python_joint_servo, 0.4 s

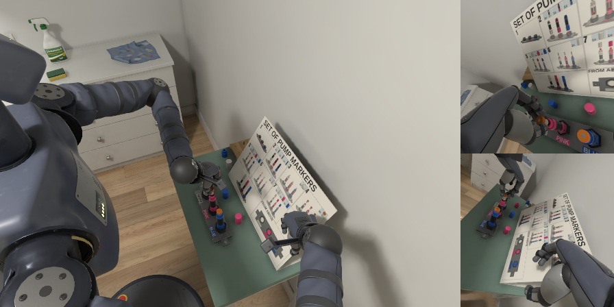R joints 76 52 -92 99 97 -44 -31, 519 -157 203, 0 0 -100, 34 94 0, 45, tips 15 16 124, 23 77 125, 6 77 125, -10 40 66, -22 40 60. L joints 64 32 -99 123 33 -110 132, 403 130 150, -3 0 -100, -77 -64 2, 9, tips 16 -32 125, 24 -56 126, 7 -57 125, -10 -43 56, -22 -41 51. Torso joints 822. Camera 243 -423 929, 26 63 -73, 91 -41 -3
right.servo_j([1.319, 0.909, -1.614, 1.729, 1.697, -0.772, -0.544])
right.gripper.move(0.045)
right.move_thumb(0.015, 0.016, 0.124)
right.move_index(0.023, 0.077, 0.125)
right.move_middle(0.006, 0.077, 0.125)
right.move_ring(-0.010, 0.040, 0.066)
right.move_little(-0.022, 0.040, 0.060)
left.servo_j([1.115, 0.551, -1.735, 2.150, 0.582, -1.915, 2.300])
left.gripper.move(0.009)
left.move_thumb(0.016, -0.032, 0.125)
left.move_index(0.024, -0.056, 0.126)
left.move_middle(0.007, -0.057, 0.125)
left.move_ring(-0.010, -0.043, 0.056)
left.move_little(-0.022, -0.041, 0.051)
torso.move(0.822)

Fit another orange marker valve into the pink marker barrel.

right.move_index(0.024, 0.076, 0.125)
right.move_ring(-0.010, 0.040, 0.065)
right.move_little(-0.021, 0.039, 0.059)
left.servo_j([1.091, 0.549, -1.749, 2.119, 0.559, -1.887, 2.293])
left.gripper.move(0.000)
left.move_thumb(0.016, -0.045, 0.121)
left.move_index(0.023, -0.051, 0.124)
left.move_middle(0.006, -0.049, 0.122)
left.move_little(-0.021, -0.041, 0.052)
